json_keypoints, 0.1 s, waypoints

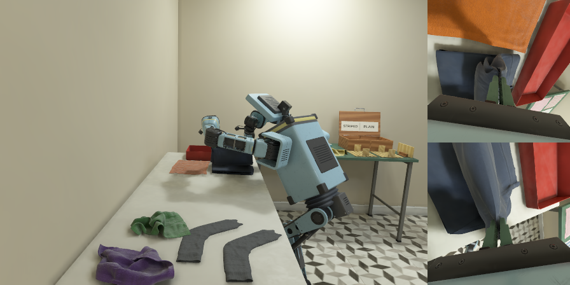R 447 -14 169, 34 -24 -91, 60 -69 40, 7. L 616 131 168, 18 -36 -92, 60 -70 39, 4. Base. Camera -827 1708 597, 66 -72 -19, -73 -68 3
{"right": {"points": [406.3, 14.5, 278.1, 438.8, -4.8, 163.4, 455.1, -23.6, 174.3]}, "left": {"points": [594.8, 173.9, 277.5, 623.8, 122.7, 172.3, 609.2, 139.5, 162.9]}, "base": [0.0, 0.0, 0.000]}

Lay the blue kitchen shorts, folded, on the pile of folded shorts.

{"right": {"points": [392.9, 31.2, 252.0, 422.4, 14.8, 136.2, 437.5, -2.4, 145.0]}, "left": {"points": [581.1, 191.5, 251.1, 607.1, 143.5, 143.5, 592.3, 160.4, 135.1]}, "base": [0.1, 0.7, 0.000]}
